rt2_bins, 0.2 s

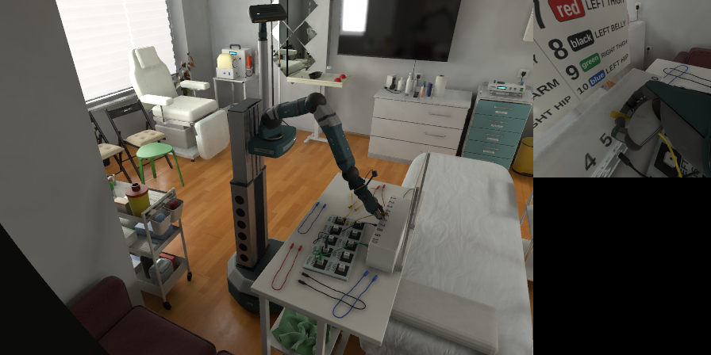R 714 -265 999, 64 32 -70, 26 -94 -19, 0, tips 18 36 106, 18 58 107, 6 44 65. Base. Camera 770 -1611 1915, -37 79 -49, 91 41 -3

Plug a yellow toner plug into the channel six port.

0 97 132 122 164 152 96 255 128 130 127 128 125 127 128 129 127 128 128 128
